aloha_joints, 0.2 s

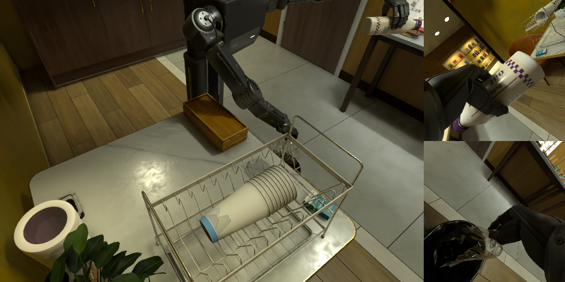R joints 46 -4 -119 46 95 -10 -35, 372 119 500, 0 0 -100, 17 99 0, 0, tips 12 38 103, 18 48 106, 1 48 107, -13 54 105, -27 53 95. L joints 81 70 -57 94 109 -59 -22, 562 302 1097, 28 -25 -93, -67 64 -38, 52, tips 13 -5 105, 17 -70 106, 3 -70 105, -10 -70 102, -22 -69 92. Torso joints 650. Base. Camera 780 -879 1509, -49 50 -71, 72 69 0
[1.409, 1.225, -0.990, 1.643, 1.897, -1.027, -0.385, 0.65, 0.013, -0.005, 0.105, 0.017, -0.070, 0.106, 0.003, -0.070, 0.105, -0.010, -0.070, 0.102, -0.022, -0.069, 0.092, 0.808, -0.075, -2.082, 0.809, 1.654, -0.177, -0.605, 0.00, 0.012, 0.038, 0.103, 0.018, 0.048, 0.106, 0.001, 0.048, 0.107, -0.013, 0.054, 0.105, -0.027, 0.053, 0.095, 0.650, 0.000, 0.000, 0.000]

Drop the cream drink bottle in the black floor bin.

[1.407, 1.225, -0.991, 1.644, 1.897, -1.025, -0.385, 0.46, 0.011, -0.025, 0.103, 0.017, -0.060, 0.106, 0.004, -0.066, 0.105, -0.010, -0.066, 0.102, -0.022, -0.069, 0.092, 0.797, -0.060, -2.041, 0.827, 1.561, -0.196, -0.552, 0.83, 0.013, -0.003, 0.104, 0.017, 0.079, 0.106, 0.003, 0.078, 0.106, -0.011, 0.077, 0.103, -0.024, 0.079, 0.090, 0.651, 0.000, 0.000, 0.000]
